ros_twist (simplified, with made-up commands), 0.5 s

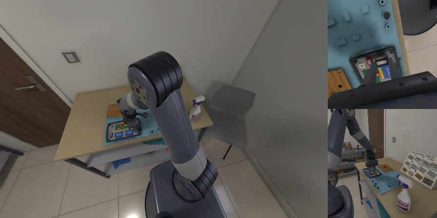R 413 221 47, 0 0 -100, -100 0 0, 31. Base. Camera 15 135 675, 61 -16 -77, -25 -97 0

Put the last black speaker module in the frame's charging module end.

twist: {linear: {x: 0.000, y: -0.002, z: -0.031}, angular: {x: 0.00, y: 0.00, z: 0.00}}
gripper: {position: 0.025}
cmd_vel: {linear: {x: 0.000, y: 0.000}, angular: {z: 0.000}}
